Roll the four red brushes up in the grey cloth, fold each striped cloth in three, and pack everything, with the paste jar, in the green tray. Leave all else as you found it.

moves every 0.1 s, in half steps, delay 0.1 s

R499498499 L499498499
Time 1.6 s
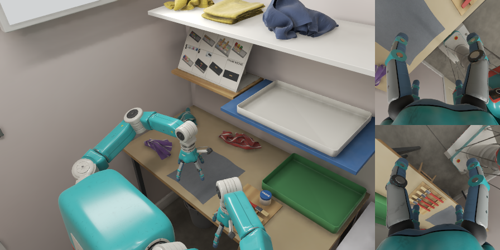C536 R520731415500600501431500572126t500427623i572500623m500572623r428500623e530673343 L486735495500600500569500428126t500573623i573500623m500427623r427500623e427694537

R500496500501500499500 L497496503501504499500
R503496503503500497500 L493496510503510500500
R504494507504500496500 L488494520506518500500
R507494510506500494500 L487494527508526500500
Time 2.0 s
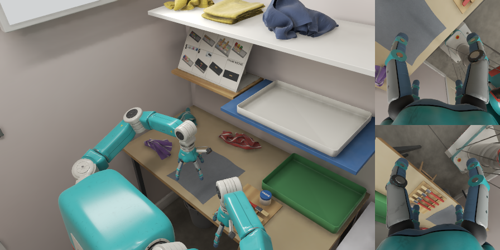C536 R521731416502600503431499572126t500427623i572500623m500572623r428500623e530673343 L484735498501600502563501423126t500573623i573500623m500427623r427500623e425694538

R508494511507500493500 L485494528508528500500
R510494510506500492500 L484494529508528500500e480488511
R508494511506500492500 L484492529508530500500e474478511
R508494511507500493500 L484492529508530500500e476480509
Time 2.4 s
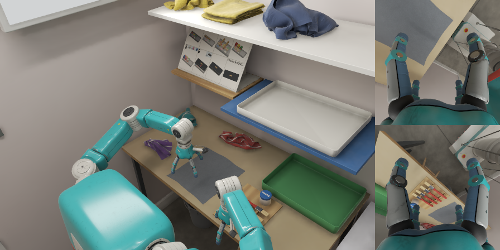C536 R523730419508599507431500572126t500427623i572500623m500572623r428500623e530672344 L481734505502600509545507411126t500573623i573500623m500427623r427500623e420691541

R507494510506500494500 L484494529508528500500
R510492510507500493500 L485494531508528500500
R508492511507500493500 L485494531508530500500
R507494510507500493500 L484494529510530499500
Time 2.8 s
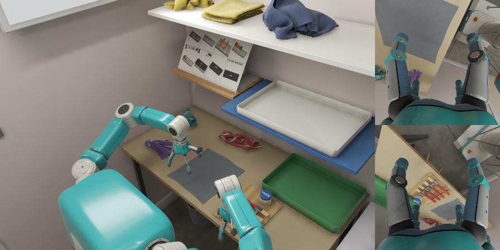C536 R525729422512598512431499572126t500427623i572500623m500572623r428500623e530672344 L478733512504599515524513404126t500573623i573500623m500427623r427500623e415690544

R510494510506500492500 L484492529510528499500
R510494510506500492500 L485492528508528500500
R508494511506500494500 L485494528510528502500
R508494511506500494500 L484494529510528502500
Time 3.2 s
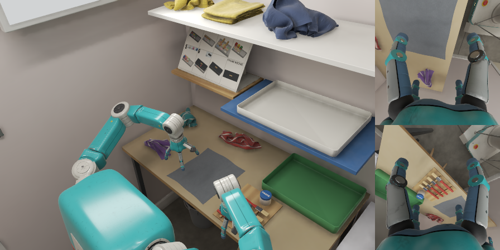C536 R527728424517597517431500572126t500427623i572500623m500572623r428500623e530672344 L475732518508598521502520402126t500573623i573500623m500427623r427500623e410690546

R508494511507500493500 L484494529508530500500
R508494511507500493500 L485494531508530500500
R510494510507500493500 L484494529508528500500
R510494510507500493500 L484492529508528500500
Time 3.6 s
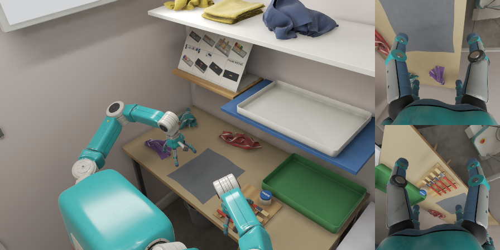C536 R530727427522595522431499572126t500427623i572500623m500572623r428500623e531672344 L472731525513596525481527406126t500573623i573500623m500427623r427500623e403691549

R507494510506500492500 L484492529508528500500
R507492510506500492500 L484494529508528500500
R508492511507500493500 L485494531510528499500
R510494510507500493500 L484494529510530499500
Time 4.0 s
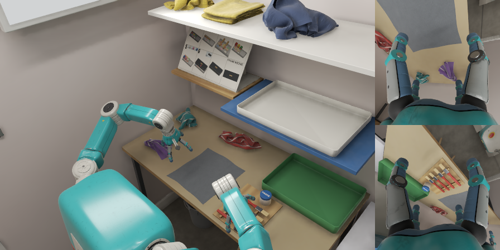C536 R532726430527593526431500572126t500427623i572500623m500572623r428500623e531672345 L469730532518594528461533414126t500573623i573500623m500427623r427500623e395692552

R510494510507500493500 L484494529508530500500
R508494511507500493500 L484494529508528500500
R508494511506500494500 L485492531508528500500
R508494511506500494500 L484492529508530500500
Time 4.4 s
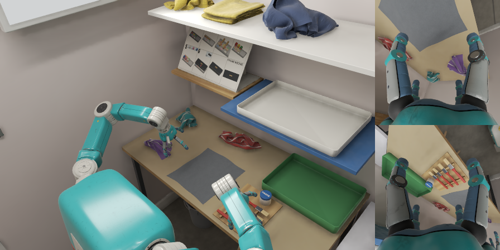C536 R534726433532590531431499572126t500427623i572500623m500572623r428500623e531672345 L466729539525592529443538427126t500573623i573500623m500427623r427500623e387693553

R508494509506500492500 L485494528508528500500
R507494507504500493500e497494503 L487494524508524500500
R506494506504500496500e497494503 L488496520506518500500e472496499
R503496506504500496500 L491496514503512500500
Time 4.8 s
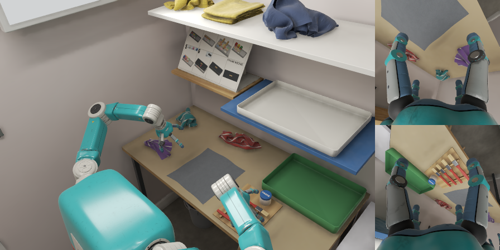C536 R536725435536587534431500572126t500427623i572500623m500572623r428500623e531671346 L463729545530591529431542441126t500573623i573500623m500427623r427500623e379693554

R503498503 L496496507503508500500
hold
hold
hold
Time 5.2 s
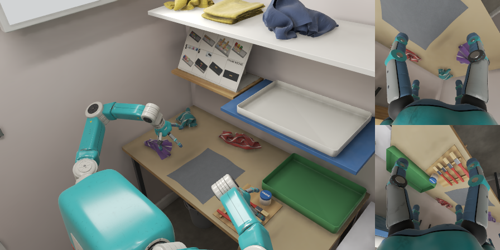C536 R537725435537586535431500572126t500427623i572500623m500572623r428500623e531671346 L462729546531590529429543444126t500573623i573500623m500427623r427500623e378693554

hold
hold
R497496497 L499494499
R497494497
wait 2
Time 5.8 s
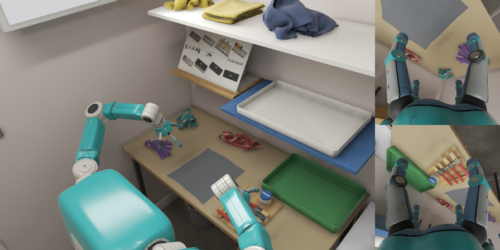C536 R536724435537586535431500572126t500427623i572500623m500572623r428500623e531671346 L462728546531590529429543444126t500573623i573500623m500427623r427500623e378693554

hold
B505500500
B517500500
B531500500
L504502504 B543500500
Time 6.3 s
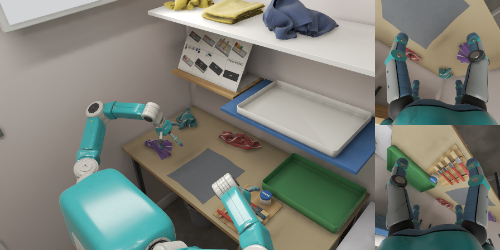C536 R540724438537586535431500572126t500427623i572500623m500572623r428500623e536671351 L466728549531590530429543444126t500573623i573500623m500427623r427500623e383693559

B551500499
B554500499
B551500499
B542500499
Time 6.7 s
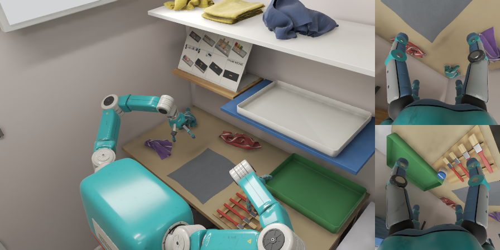C536 R556724454536586535431500572126t500427623i572500623m500572623r428500623e552671366 L482728565531590529429542444126t500573623i573500623m500427623r427500623e399693574

B529500499
B514500499
hold
hold
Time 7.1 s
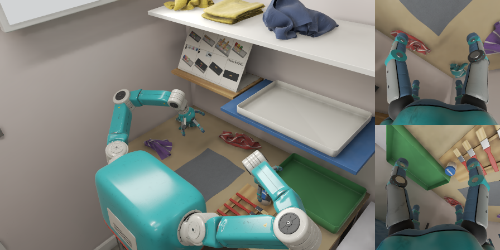C536 R564724461536586535431500572126t500427623i572500623m500572623r428500623e558671371 L490728572531591529429542444126t500573623i573500623m500427623r427500623e405693580

hold
hold
hold
hold
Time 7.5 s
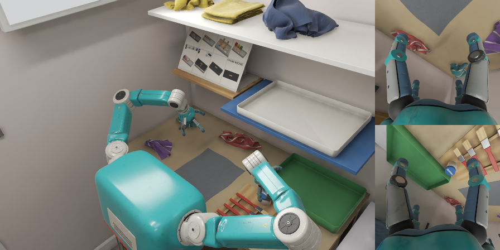C536 R564724461537586535431500572126t500427623i572500623m500572623r428500623e558671371 L490728572531590529429542444126t500573623i573500623m500427623r427500623e405693580

Ri501500499r499500499 B500500500
Ri507500497r493500497
Ri512500494r488500494
Ri519500489r481500489
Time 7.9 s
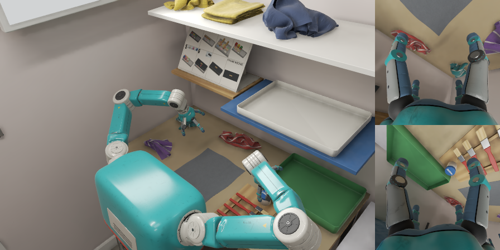C536 R564724461537586535431500572126t500427623i576500622m500572623r424500622e558671372 L490728572531590529429542444126t500573623i573500623m500427623r427500623e405693580

hold
Ri511500492r489500492
Ri507500494r493500494
hold
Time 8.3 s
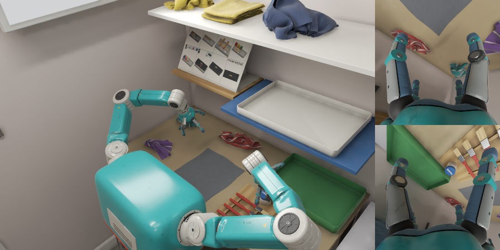C536 R564724461537586535431500572126t500427623i593500611m500572623r407500611e558671371 L490728572531590529429543444126t500573623i573500623m500427623r427500623e405693580

hold
R493504498497494500500t500507500i501500499m500493500r499500499 L497500503499500501500
R487512498494486500500t500512500m500488500 L493504507497500503500
R482518498492478500500t500511500m500489500 L490508510496498504500
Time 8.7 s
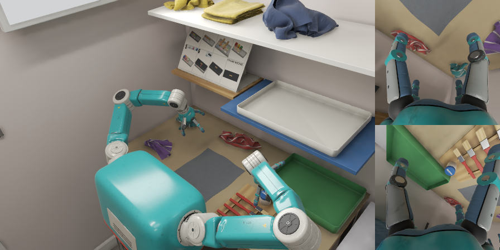C536 R563725461536587535429501570123t500432624i596500608m500568624r404500608e558671372 L489729572530591529428542444126t500573623i573500623m500427623r427500623e405693580

R479522498490472501500t500509499m500490499 L487510512494498506500
R476524498490470501500t500506500m500490500 L486512514494498506500
R476524498489470500500t500505500m500489500 L487512512494498506500
R476524498489470500500t500505500m500488500 L487510512494498506500
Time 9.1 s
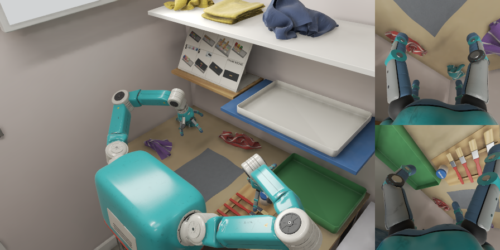C536 R558731460528589535416506554098t500443623i596500608m500555623r404500608e559672373 L487732575526593525428536441126t500573623i573500623m500427623r427500623e403694580

R476524498489472500500t500507500m500489500 L487510512494498506500
R476526498489472500500t500508500m500489500 L487510512494498506500
R476524498490470501500t500508500m500488500 L486512514494498506500
R477524497490470501500t500508500m500488500e503494514 L486512514494498506500
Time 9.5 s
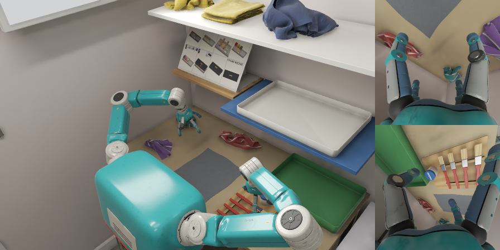C536 R553737460521592532406510533077t500451623i596500608m500541623r404500608e560672375 L484735578522595521427531439126t500573623i573500623m500427623r427500623e401696581

R477524497489470500500t500507500m500488500 L487510512494498506500
R477524500489472500500t500511500m500487500 L487510512494498506500
R477526500487472501500t500512500m500489500 L487512512494500506500
R476524498489470503500t500512500m500494500e502490526 L488512514494500506500
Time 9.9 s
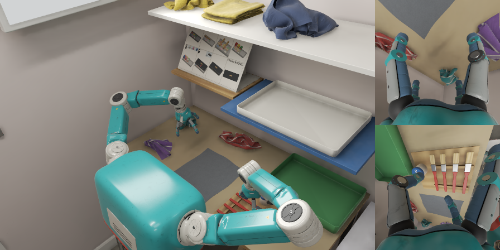C536 R548743460514595528401512511051t500463623i596500608m500527624r404500608e562671380 L481738581518597517427525437126t500573623i573500623m500427623r427500623e400697581

R475524500490470501500t500513500m500496500e492472532 L488510514494498506500
R475524500490472498500t500503499m500493498e482454542 L487510512494498506500
R476524498489472500500t500510496i496500503m500482492r504500503e476450548 L484512512496498507500
R477524497489472500500t500502499i500500501m500498499r500500501e478460549 L486512514496498507500
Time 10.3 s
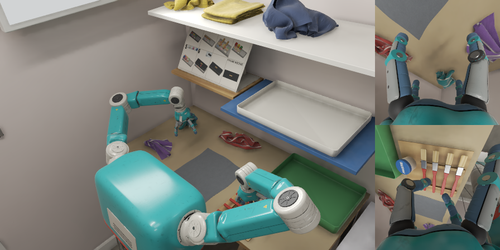C536 R543749460508597522401511487032t500474623i596500608m500520623r404500608e558662389 L478741584513598513426518435126t500573623i573500623m500427623r427500623e399698581

R479524498489470500500t500509497i498500502m500492496r502500502e485470551 L488510514494498506500
R476524498490470501500t500498502i502500499m500509504r498500499e486476552 L487510512494498506500
R476524498490472501500t500500501m500502501e492484552 L487510512494498506500
R476524498489470500500t500498502m500508503e500498550 L487510512494498506500
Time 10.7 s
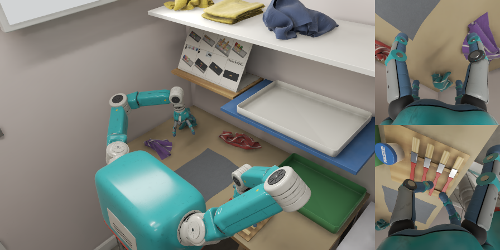C536 R538755459504599515407509465023t500479622i596500609m500515621r404500609e555657400 L476744587508599509427512433126t500573623i573500623m500427623r427500623e398699581

R476524501487470501500e513512546 L488512514494498506500
R477524500487472501500e520522541 L487512515494498506500
R476524498490472501500i501500499r499500499e523526539 L487510512494498506500
R479522498492474500500e522528534 L487508510494500506500
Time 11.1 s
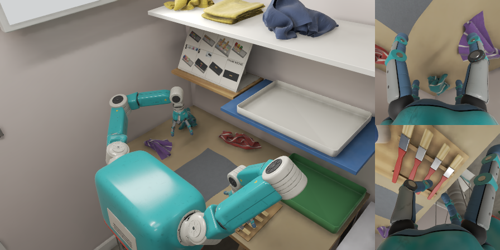C536 R533761459501600506417505445029t500478623i595500609m500521623r405500609e559661409 L473747590504600504427506432126t500573623i573500623m500427623r427500623e398700581

R482518498492478500500 L490508510496500504500
R486514500494482500500 L493506507497498503500
R489508500497488500500 L494502506497498503500
R493502498499494501500
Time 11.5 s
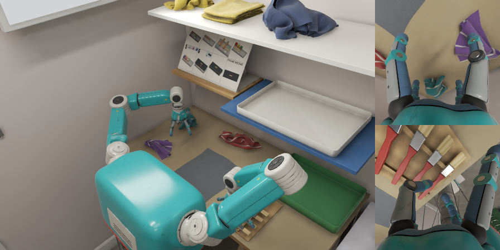C536 R529765459501600501427502432029t500478623i595500610m500521623r405500610e560663415 L471749592501600501428501431126t500573623i573500623m500427623r427500623e398701581

L499498499
R500498500
hold
hold
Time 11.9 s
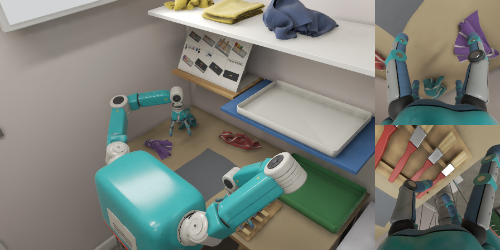C536 R529766459500600501428501431029t500478623i595500610m500521623r405500610e560664416 L471749592500600500428500431126t500573623i573500623m500427623r427500623e398702582

hold
R499508499
R499518499
R499530499
R500536500
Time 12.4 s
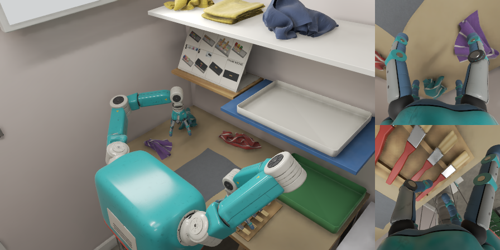C536 R529770459500600501428501431029t500478623i595500610m500521623r405500610e561666419 L471749592501600500428501431126t500573623i573500623m500427623r427500623e398701582

R501536499
R500532497
R499522499
R499514501
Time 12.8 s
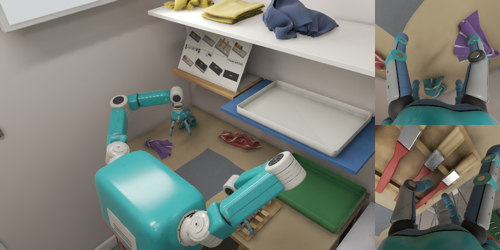C536 R529777459500600501428501431029t500478623i595500610m500521623r405500610e563670424 L471749592501600500428501431126t500573623i573500623m500427623r427500623e398701582

hold
R499500499
hold
hold
Rt500504500m500496500
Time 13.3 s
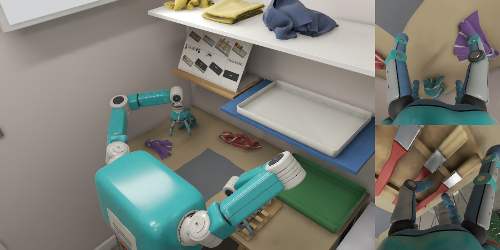C536 R529779459500600501428501431029t500478623i595500610m500521623r405500610e563671425 L471749592501600500428501431126t500573623i573500623m500427623r427500623e398701582

hold
Rt500504500m500495500
Rt500504500m500495500
Rt500504500m500495500
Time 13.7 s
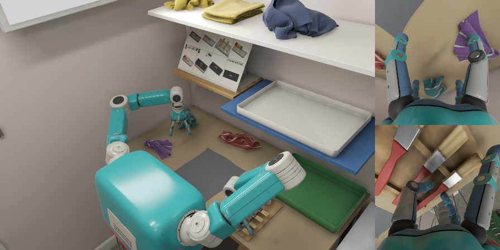C536 R529779459500600501428501431020t500483623i595500610m500516623r405500610e563671425 L471749592501600500428501431126t500573623i573500623m500427623r427500623e398701582

Rt500504500m500495500
Rt500504500m500495500
Rt500503498i501500499m500495497r499500499
Rt500509495i499500501m500486492r501500501
Rt500514491i496500503m500479486r504500503
